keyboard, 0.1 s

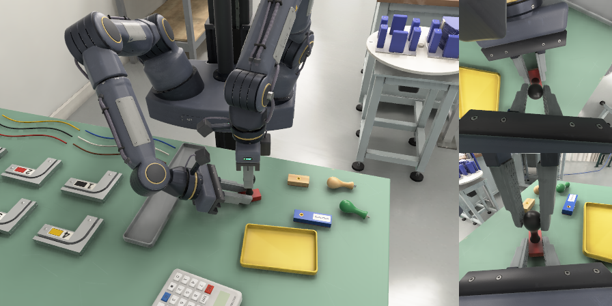R 4 637 580, 85 48 20, 23 0 -97, 24. L 15 586 583, -1 100 0, 5 0 100, 26. Camera 658, -3 66 75, 100 5 0

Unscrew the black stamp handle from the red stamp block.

R> x24 L> q12 x26
